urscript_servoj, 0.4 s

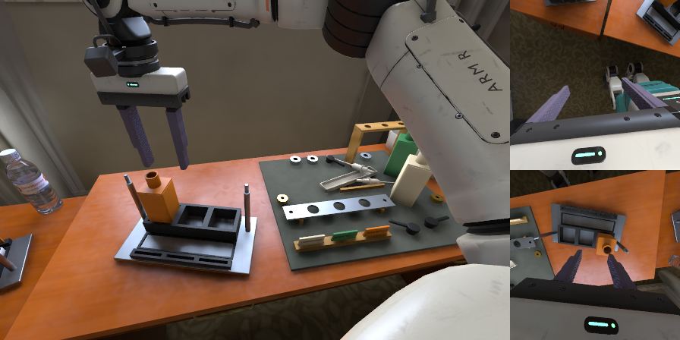R joints 123 15 -115 67 -55 90 -94, 534 -102 185, 1 -1 -100, 65 76 0, 63. L joints 6 137 33 100 -32 109 -147, 281 302 366, 0 0 -100, 0 -100 0, 128. Torso joints 209. Base. Head -34 37. Camera 142 -48 432, 66 -44 -61, -56 -83 0
servoj([2.1539, 0.2567, -2.0103, 1.1759, -0.9609, 1.5633, -1.6452]) # right
rq_move(130) # right
servoj([0.1087, 2.3986, 0.5803, 1.7370, -0.5608, 1.9067, -2.5675]) # left
rq_move(0) # left
set_torso([0.209])
set_base([0.000, 0.000, 0.0000])
set_head([-0.5932, 0.6519])

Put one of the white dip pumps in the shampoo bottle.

servoj([2.2698, 0.5595, -2.1260, 1.4424, -0.9919, 1.5244, -1.5461]) # right
rq_move(200) # right
servoj([0.1089, 2.3993, 0.5808, 1.7358, -0.5606, 1.9076, -2.5679]) # left
set_base([0.000, 0.000, -0.0001])
set_head([-0.5916, 0.6516])
